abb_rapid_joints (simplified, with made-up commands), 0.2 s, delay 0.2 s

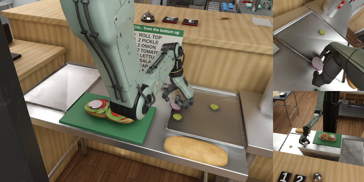R joints -18 17 82 -18 -96 79, 589 128 23, -14 29 -95, 44 -84 -32, 36, tips 19 19 136, 20 94 138, 8 53 89, -13 49 80. Torso joints 787. Base. Camera -118 -299 609, 61 58 -54, 70 -71 4
MoveAbsJ [-18.4,16.7,82.5,-18.0,-95.6,78.8], v10, fine, tool0;
g_MoveTo 35.7;
Set_thumb [18.6,18.7,135.9];
Set_index [20.5,94.5,138.3];
Set_middle [8.1,52.6,89.2];
Set_ring [-13.4,48.7,79.9];
Set_torso [786.6];
Set_base [0.0,0.0,0.0];

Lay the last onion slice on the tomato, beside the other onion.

MoveAbsJ [-26.7,15.9,80.0,-30.2,-94.7,86.6], v300, fine, tool0;
g_MoveTo 36.7;
Set_thumb [20.4,18.0,136.9];
Set_index [19.5,94.5,138.2];
Set_middle [8.1,52.6,89.4];
Set_ring [-13.3,48.7,80.1];
